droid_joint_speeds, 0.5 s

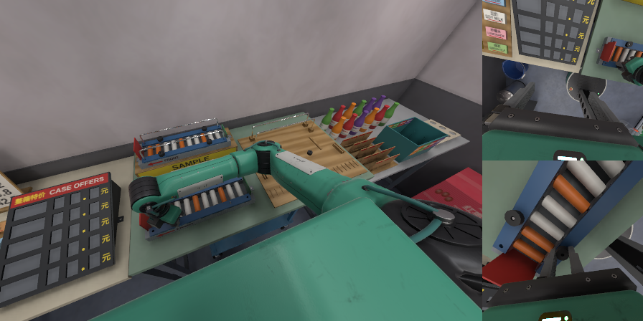R joints 62 2 -86 102 -118 98 138, 400 124 897, 1 0 -100, -66 -75 -1, 24. L joints 19 104 -1 132 112 -94 41, 352 414 1173, 0 0 -100, 0 -100 0, 110. Torso joints 689. Base. Head -22 50. Camera 125 -26 1476, 59 -24 -77, -37 -93 0

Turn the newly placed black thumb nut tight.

[0.00, 0.00, 0.00, 0.01, 0.00, 0.00, 0.05, 0.65, 0.00, 0.00, 0.00, 0.00, 0.00, 0.00, 0.00, 0.00, 0.000, 0.000, 0.000, 0.000, 0.00, 0.00]
